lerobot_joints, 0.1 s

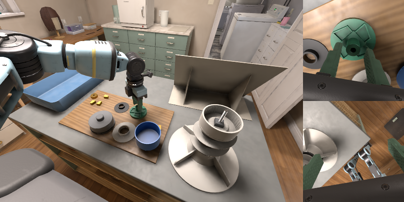R joints 154 61 -95 106 -66 110 -97, 438 -332 308, 0 0 -100, -57 -82 0, 110. L joints 135 39 -118 87 104 -74 9, 572 257 67, -1 0 -100, -56 -83 1, 38. Torso joints 366. Base. Head 23 42. Camera 206 32 474, 69 28 -67, 38 -92 0
{"right_j1.pos": 154.5, "right_j2.pos": 60.7, "right_j3.pos": -94.7, "right_j4.pos": 105.7, "right_j5.pos": -66.2, "right_j6.pos": 109.5, "right_j7.pos": -96.6, "right_grip.pos": 100, "left_j1.pos": 135.5, "left_j2.pos": 38.9, "left_j3.pos": -117.6, "left_j4.pos": 87.5, "left_j5.pos": 103.8, "left_j6.pos": -73.8, "left_j7.pos": 9.3, "left_grip.pos": 35, "t1.pos": 366.1, "forward.pos": 0.0, "left.pos": 0.0, "turn_left.pos": 0.0, "pan.pos": 22.5, "tilt.pos": 42.0}

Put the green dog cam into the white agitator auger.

{"right_j1.pos": 154.5, "right_j2.pos": 60.7, "right_j3.pos": -94.7, "right_j4.pos": 105.7, "right_j5.pos": -66.2, "right_j6.pos": 109.5, "right_j7.pos": -96.6, "right_grip.pos": 100, "left_j1.pos": 133.6, "left_j2.pos": 38.8, "left_j3.pos": -117.8, "left_j4.pos": 87.4, "left_j5.pos": 102.4, "left_j6.pos": -72.2, "left_j7.pos": 9.7, "left_grip.pos": 35, "t1.pos": 366.1, "forward.pos": 0.0, "left.pos": 0.1, "turn_left.pos": 0.0, "pan.pos": 22.5, "tilt.pos": 42.0}
